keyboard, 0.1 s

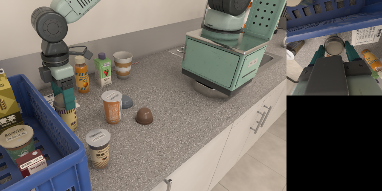R -223 374 521, 0 100 0, -67 0 75, 69. Camera 492, 3 56 83, 100 -5 0

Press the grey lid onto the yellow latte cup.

> f1 z19
